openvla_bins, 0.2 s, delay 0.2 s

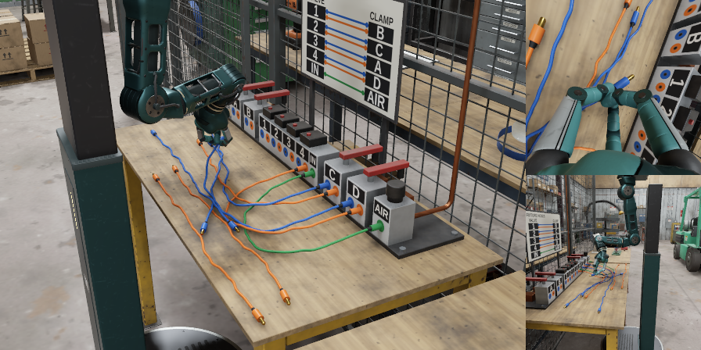R -129 -102 1785, 9 51 85, 91 -38 14, 4, tips 0 -7 151, -10 -6 133, -10 6 152. Base. Camera 1605, -2 -90 -44

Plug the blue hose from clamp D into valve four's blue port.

150 132 116 130 154 140 8 128 128 128 128 128 128 128 128 128 128 128 128
